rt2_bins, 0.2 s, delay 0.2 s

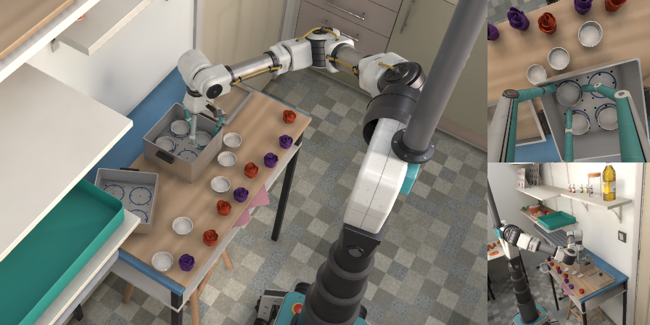R 536 -231 85, -7 -5 -100, 81 58 -9, 59, tips 0 -36 199, 31 18 200, -31 18 200. Base. Camera 53 949 1640, 17 -58 -79, -92 -38 8

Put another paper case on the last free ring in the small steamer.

0 121 154 152 128 128 104 168 128 128 128 128 128 128 128 128 128 128 128 128
